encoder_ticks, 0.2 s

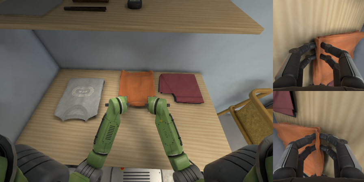R joints -20 -29 43 98 140 97 -11, 487 -100 25, 53 0 -85, -85 0 -53, 3, tips 18 -11 144, 18 8 143, -18 9 143, -18 -10 144. L joints -22 -19 28 106 137 103 -12, 489 88 25, 53 0 -85, 85 0 53, 4, tips 19 10 144, 18 -10 144, -18 -10 144, -18 9 143. Torso joints 655. Base. Head 0 54. Camera 104 0 712, 58 0 -81, 0 -100 0
1826,1716,2535,3162,3643,3156,1918,3,18,-11,144,18,8,143,-18,9,143,-18,-10,144,1801,1826,2369,3259,3603,3217,1908,4,19,10,144,18,-10,144,-18,-10,144,-18,9,143,655,0,0,2048,2047,2667

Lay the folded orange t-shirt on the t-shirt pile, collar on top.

1826,1717,2535,3162,3643,3156,1918,0,18,19,125,18,-30,115,-18,-30,114,-18,31,114,1802,1826,2369,3258,3603,3217,1908,0,19,-18,126,18,30,115,-18,30,114,-18,-30,114,655,0,0,2048,2047,2667
